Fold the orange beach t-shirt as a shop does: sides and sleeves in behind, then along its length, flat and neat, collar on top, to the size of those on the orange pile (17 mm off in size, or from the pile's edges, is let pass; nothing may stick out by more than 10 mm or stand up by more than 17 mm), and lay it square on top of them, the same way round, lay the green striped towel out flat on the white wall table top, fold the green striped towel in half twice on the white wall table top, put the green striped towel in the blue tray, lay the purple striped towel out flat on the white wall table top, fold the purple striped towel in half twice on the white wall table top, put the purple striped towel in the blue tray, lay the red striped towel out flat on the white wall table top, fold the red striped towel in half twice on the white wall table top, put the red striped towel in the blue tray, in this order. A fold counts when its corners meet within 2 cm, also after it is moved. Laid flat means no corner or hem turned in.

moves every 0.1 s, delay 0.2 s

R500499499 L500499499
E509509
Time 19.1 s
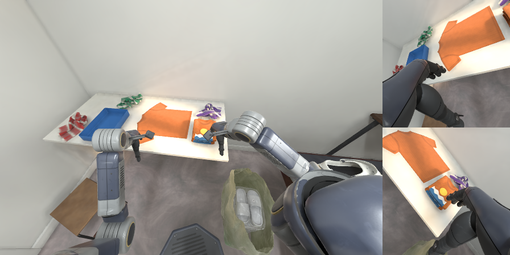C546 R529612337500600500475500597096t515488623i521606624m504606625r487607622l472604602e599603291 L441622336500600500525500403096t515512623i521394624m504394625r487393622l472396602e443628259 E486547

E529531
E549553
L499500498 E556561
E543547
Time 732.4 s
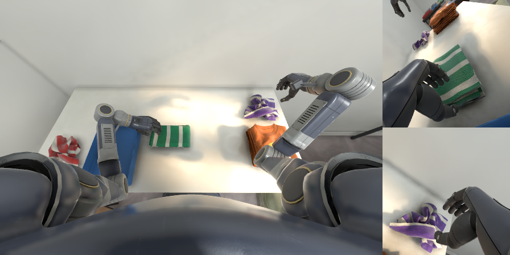C562 R602607352500599514501486599047t515516624i521577626m504577625r488578622l473580609e576619280 L450654325523597501403523497050t515486624i521420626m504421625r488420622l473418609e430627256 E500562

L499510499
L499508500
L499506500
L500505499
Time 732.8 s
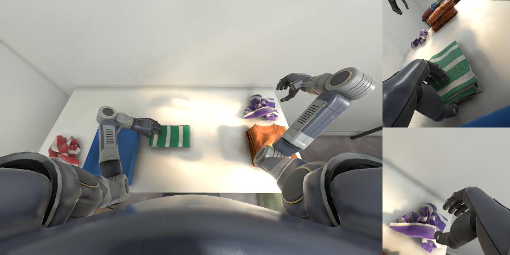C562 R602607352500599514501486599047t515516624i521577626m504577625r488578622l473580609e576619280 L449659325523597501403523497050t515486624i521420626m504421625r488420622l473418609e431627256 E500562

L500503499500500500500
Li500501500
hold
hold
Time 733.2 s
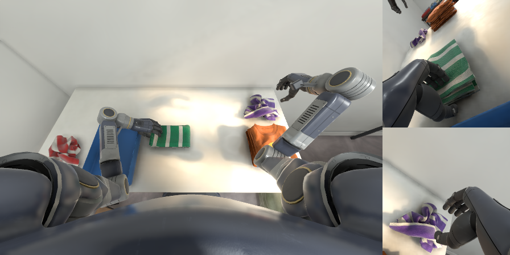C562 R602607353500599515501485599047t515516624i521577626m504577625r488578622l473580609e575619281 L449660325523597501403523497050t515485624i521420626m504421625r488420622l473418609e431627256 E500562

L501502499500500499500t500495500i500505500m500505500r500505500l500505500
L502502499500500498500
L503502499i500506500m500505500r500505500l500504500
L504502499500500497500t500496500i500506500m500505500r500506500l500505500
L504502499500500497500t500496500i500506500m500505500r500506500
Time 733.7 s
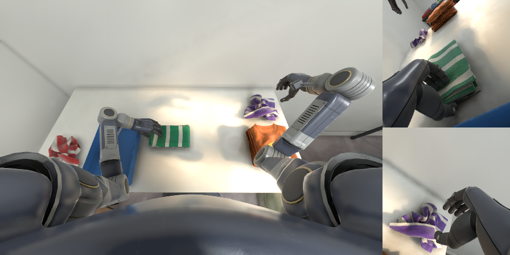C562 R602607353500599514501486599047t515516624i521577626m504577625r488578622l473580609e575619280 L450660325524597501403524497043t515482624i521424626m504424625r488424622l473423609e431627256 E500562

L504502499500500497500t500496500i500507499m500505500r500506500l500505500
L504502499500500497500t500496500i500507499m500505500r500506500l500505500
L504501499500500497500t500496500i500506500m500505500r500506500l500505500
L504501499t500496500m500505500r500506499l500505500
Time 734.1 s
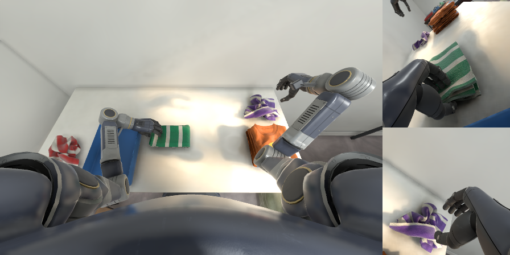C562 R602607353500599515501485599047t515516624i521577626m504577625r488578622l473580609e576619280 L451660325527596501404527497034t515479624i521431625m504430625r488431622l473428609e431627256 E500562

L504501499t501495500i500505500m500505500r500506499l500505500
L504500499500500499500t501495500i500506500m500505500r500506500l500505500
L504500499500500498500t501495500i500506500m500505500r500505500l500505500
L504500499t500494500i500506500m500505500r500505500l500505500
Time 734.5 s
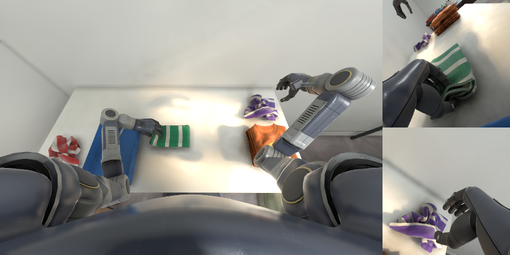C562 R602607353500599514501486599047t515516624i521577626m504577625r488578622l473580609e576619280 L453660325529596501404529497024t515476624i521437626m504436625r488438621l472435609e432627256 E500562

L503500499t500494500i500507500m500505500r500506500l500505500
Lt500493499i500507499m500505500r500506500l500505500
Lt500492499i500508499m500505500r500506500l500506500
Lt501496499i500509498m500506499r500507499l500506500
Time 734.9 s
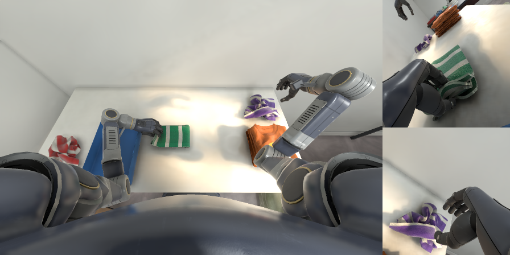C562 R602607353500599515501485599047t515516624i521577626m504577625r488578622l473580609e576619280 L454659325531595501405531497016t514473625i521443627m504441626r487445622l472441609e432627256 E500562

Li500503499m500507499r500507499l500506500
Lm500507499l501505500
Lm500507499
Lt501489498i500506498m501503498
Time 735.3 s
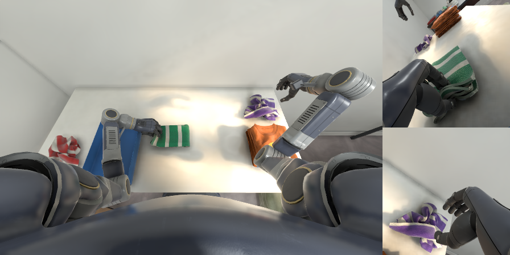C562 R602607353500599515501485599047t515516624i521577626m504577625r488578622l473580609e575619280 L454659325531595501405531497013t514474625i521445626m504445626r487451622l472449610e432627256 E500562

Lt501484496i499510497m501504497
Lt502479494i499512496m501505496
Lm500506497
Lt502482495
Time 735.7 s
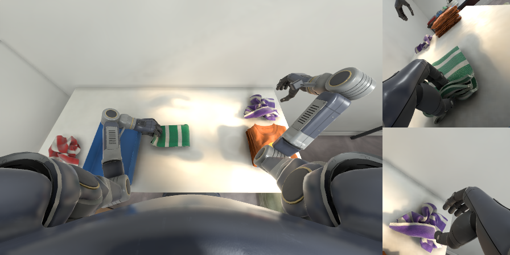C562 R602607353500599514501486599047t515516624i521577626m504577625r488578622l473580609e575619280 L454659325531595501405531497010t514471625i521446626m504446626r487452622l473451609e432627256 E500562

hold
L499501500
L500499500
L500497499
L501494499i499511496
L502491499
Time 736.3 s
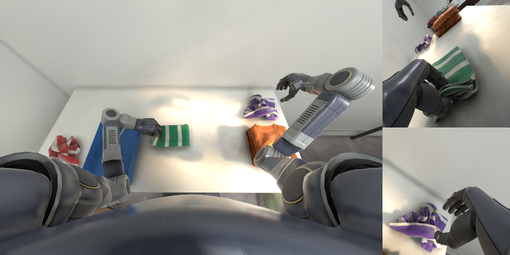C562 R602607353500599515501485599047t515516624i521577626m504577625r488578622l473580609e575619280 L455659326531595501405531497008t514470624i521447626m503446626r487452622l473451609e432627256 E500562

L502489499
L503488498t502482495
L503488498
L504488499500500501500m501506498
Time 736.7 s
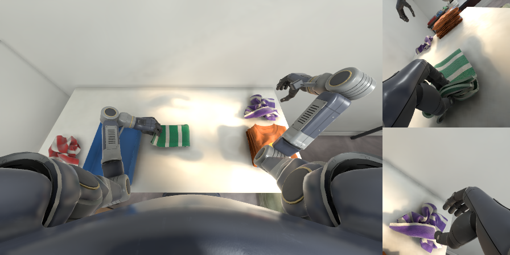C562 R602607352500599514501486599047t515516624i521577626m504577625r488578622l473580609e576619280 L455655325531595501405531497007t514469624i521447626m503447626r487452622l473451609e432627256 E500562

L504489500i499511496
L503490499
L502493499
L502495499500500501500i498511496m500506497
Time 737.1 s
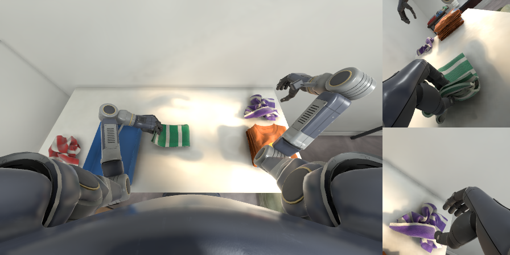C562 R602607352500599515501486599047t515516624i521577626m504577625r488578622l473580609e576619280 L457650325530595501405530497007t514469625i522447626m504447626r487452622l473451609e432627256 E500562

L501497499
Lt502481495
Li499511496
Lm501507497
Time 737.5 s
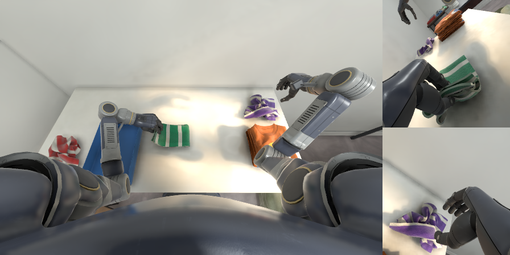C562 R602607352500599514501486599047t515516624i521577626m504577625r488578622l473580609e576619280 L458648325529596501404529497007t514470625i521448626m504447626r487452622l473451609e432627257 E500562

Li499512495
Lt502480494
hold
hold
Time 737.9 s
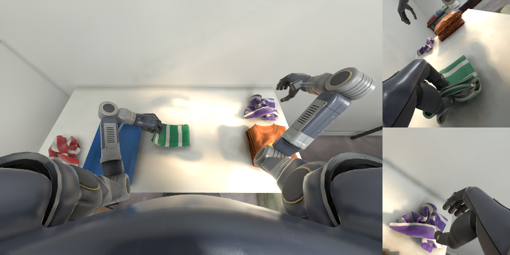C562 R602607352500599514501486599047t515516624i521577626m504577625r488578622l473580609e576619280 L458648325529596501404529497007t514470625i521448626m504447626r487452622l473451609e432627257 E500562

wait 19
L500499499
L502495499
L504489499
L506483499500500501500
L507479499500500502500
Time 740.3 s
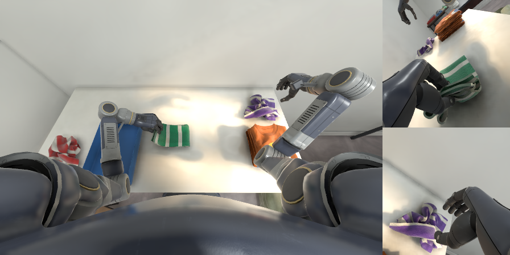C562 R602607352500599514501486599047t515516624i521577626m504577625r488578622l473580609e576619280 L458648325529596501404529497006t514469625i521448626m504447627r487452622l473451609e432627257 E500562

L506474499500500502500
L505472499500500502500
L504471499500499502500
L503470499500499501500e486494511
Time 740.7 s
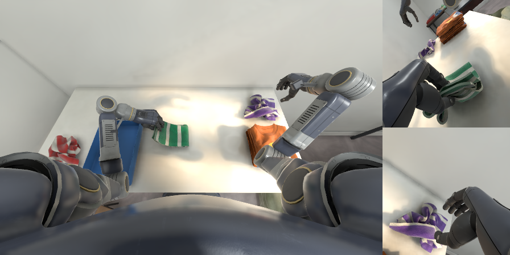C562 R602607352500599514501486599047t515516624i521577626m504577625r488578622l473580609e575619280 L461639325526596501404526497006t514469625i521448626m504447627r487452622l473451609e430626259 E500562

L502470499500498501500e480491511
L501470499500497502500e476489511
L499469499500497502500e473486511
L497469499500496501500e470483510
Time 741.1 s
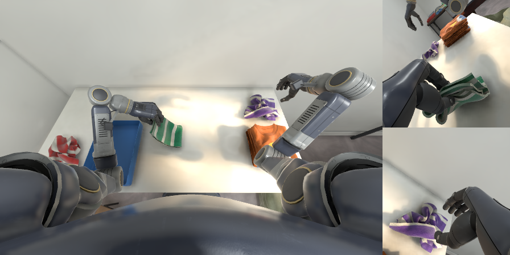C562 R602607352500599514501486599047t515516624i521577626m504577625r488578622l473580609e575619280 L462626325524597501403524495006t514469625i521448626m504447626r487452622l473451609e424624264 E500562

L495469499500494501500e468481508
L492469499500492501500e468479507
L490471500500491501500i499511496e472480504
L488475500500490501500e481484503
